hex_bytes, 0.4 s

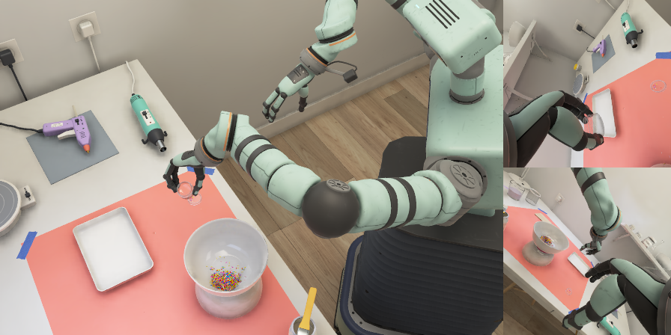R 73 899 860, -13 99 -7, -87 -14 -48, 70, tips 13 -2 105, 18 80 106, 3 81 106. L -149 974 706, -11 95 -30, 94 0 -35, 30, tips 13 -17 105, 18 -61 105, 3 -59 106. Camera 1192, 0 79 62, 100 1 0

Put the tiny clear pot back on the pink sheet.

7F77FC800800800800214800800800800800800800800800AC44E18EC8D756C9E3CE2800800800800800800800800800
